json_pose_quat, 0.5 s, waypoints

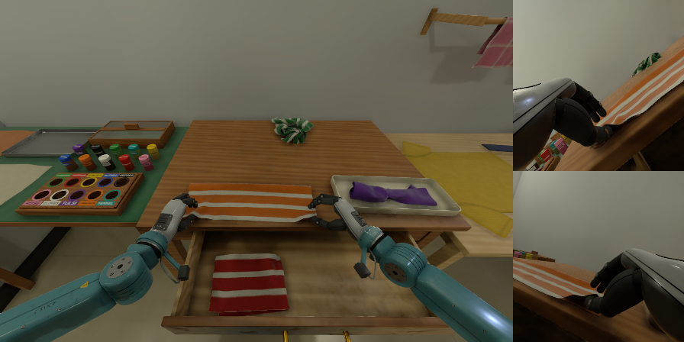R 505 -167 850, 47 65 -60, 75 6 66, 18, tips 15 30 124, 21 63 125, 5 63 125. L 507 189 851, 66 -14 -74, -74 8 -67, 18, tips 15 -30 124, 21 -63 125, 4 -63 125. Base. Head 0 42. Camera 176 0 1308, 74 0 -67, 0 -100 0
{"right": {"position": [0.505, -0.167, 0.850], "rotation": [0.002, 0.517, 0.729, 0.449], "gripper": 0.018, "thumb": [0.015, 0.030, 0.124], "index": [0.021, 0.063, 0.125], "middle": [0.005, 0.063, 0.125]}, "left": {"position": [0.507, 0.189, 0.851], "rotation": [0.214, -0.614, 0.702, -0.290], "gripper": 0.018, "thumb": [0.015, -0.030, 0.124], "index": [0.021, -0.063, 0.125], "middle": [0.004, -0.063, 0.125]}, "base": [0.000, 0.000, 0.000], "head": [0.001, 0.734]}

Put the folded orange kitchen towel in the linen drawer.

{"right": {"position": [0.483, -0.185, 0.886], "rotation": [-0.026, 0.568, 0.726, 0.387], "thumb": [0.015, 0.030, 0.125]}, "left": {"position": [0.481, 0.195, 0.883], "rotation": [0.166, -0.621, 0.727, -0.243]}}
